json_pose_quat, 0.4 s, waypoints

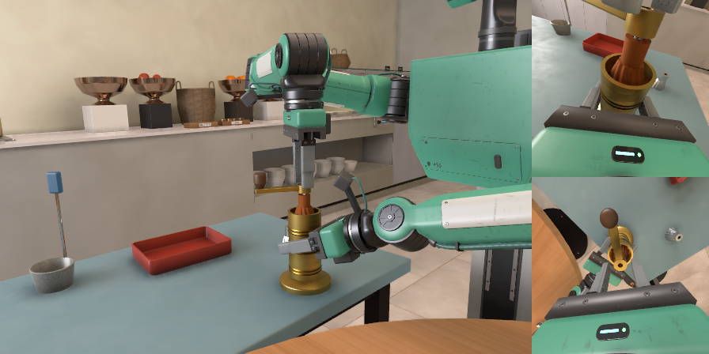R 583 -25 200, 0 0 -100, -37 -93 0, 40. L 588 -42 76, 32 -88 -34, -94 -34 0, 59. Camera 978 510 334, -50 -84 -19, -86 52 -3
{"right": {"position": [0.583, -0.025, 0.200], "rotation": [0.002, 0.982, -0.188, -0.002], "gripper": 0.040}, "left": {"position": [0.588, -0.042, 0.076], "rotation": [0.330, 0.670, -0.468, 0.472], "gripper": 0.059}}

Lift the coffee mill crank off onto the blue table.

{"right": {"position": [0.582, -0.025, 0.189], "rotation": [-0.002, 0.980, -0.197, -0.002]}, "left": {"position": [0.589, -0.042, 0.070], "rotation": [0.328, 0.673, -0.468, 0.469], "gripper": 0.049}}
